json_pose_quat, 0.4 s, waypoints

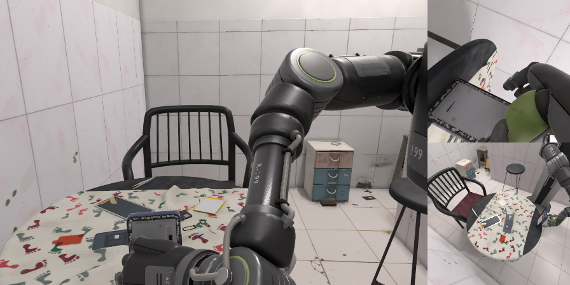R 510 55 85, 14 -90 -42, 99 16 -2, 61, tips 16 -2 113, 17 101 109, 7 50 70, -12 46 64, -25 44 58. Camera 399 429 383, 6 -96 -26, -100 -6 -1
{"arm": {"position": [0.510, 0.055, 0.085], "rotation": [0.405, 0.544, 0.645, -0.353], "gripper": 0.061, "thumb": [0.016, -0.002, 0.113], "index": [0.017, 0.101, 0.109], "middle": [0.007, 0.050, 0.070], "ring": [-0.012, 0.046, 0.064], "little": [-0.025, 0.044, 0.058]}}

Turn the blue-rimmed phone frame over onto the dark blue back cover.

{"arm": {"position": [0.513, 0.035, 0.082], "rotation": [0.408, 0.543, 0.646, -0.349], "index": [0.018, 0.101, 0.109]}}
